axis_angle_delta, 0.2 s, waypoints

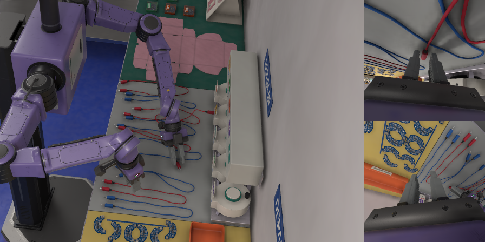R 390 -415 1033, 13 11 -98, -64 76 0, 27. L 527 -111 822, 25 -51 -82, 90 44 0, 23. Base. Camera 500 -1442 2329, 1 72 -70, 99 7 9

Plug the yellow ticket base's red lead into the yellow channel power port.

right position: 0.0 0.0 0.0
left position: 0.0 0.0 -0.4; rotation: -0.53 -0.84 0.12 0.1
base: 0.0 0.0 0.0
